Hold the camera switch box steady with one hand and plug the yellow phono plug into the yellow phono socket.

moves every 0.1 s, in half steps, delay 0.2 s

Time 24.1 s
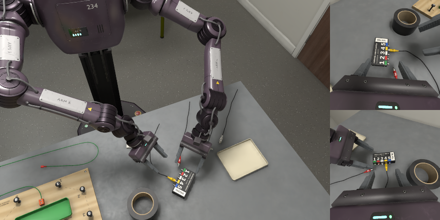C555 R506726346563571467453500412060e394643369 L532736351470577444412500547080e555657464

L495474526
L496486512
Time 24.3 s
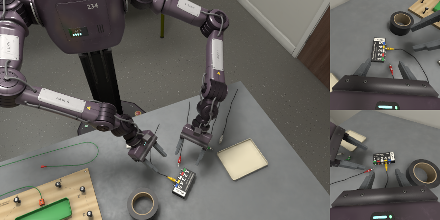C555 R506726346562571467453500412060e394643369 L531730356470577444412500547080e557654469

hold
hold
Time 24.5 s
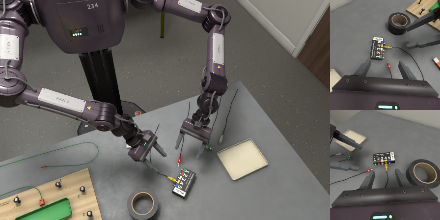C555 R506726346562571467453500412060e394643369 L531728358470577444412500547080e557653470

hold
L496498502
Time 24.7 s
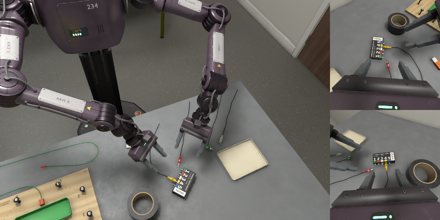C555 R506726346562571467453500412060e394643369 L531728358470577444412500547080e557653470

hold
R496498502
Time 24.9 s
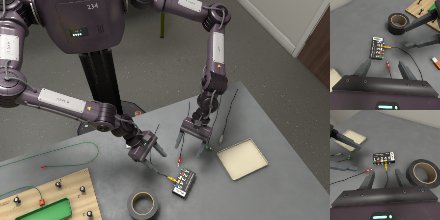C555 R506726346562571467453500412060e394643369 L531728358470577444412500547080e557653470

hold
hold
